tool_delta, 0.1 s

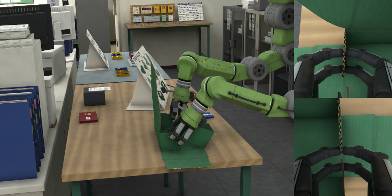R 101 565 1729, -23 97 -1, -5 0 100, 0, tips 18 -8 130, 18 5 130, -18 7 130, -18 -7 130. L 73 564 1478, -61 79 0, -1 0 100, 0, tips 19 9 130, 18 -6 129, -18 -6 130, -18 8 130. Base. Camera 605, -1 26 97, 100 4 0

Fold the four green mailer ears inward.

R504495515500505500500t500514489i500477481m500476481r500525481 L498500502500499500501t500490494i500519486m500523480r500475479 B500500500
